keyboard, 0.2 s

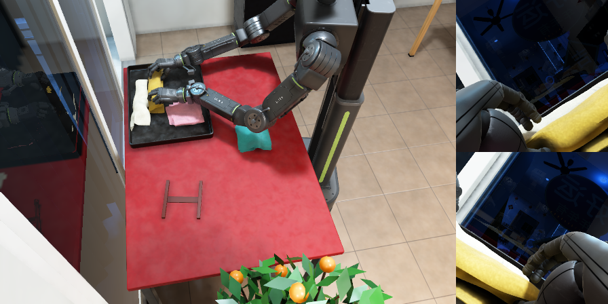R -313 1126 1227, -62 73 -30, -74 -67 -11, 28, tips 13 18 104, 20 59 105, 5 60 105, -8 34 55, -18 33 50. L -296 1126 1093, -68 73 12, 74 67 11, 28, tips 12 -19 104, 20 -60 106, 5 -60 105, -8 -34 56, -17 -33 50. Base. Camera 1161, 1 81 59, 100 -1 0

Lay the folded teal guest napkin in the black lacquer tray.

R> d6 r4 w1 L> d6 r3 w1
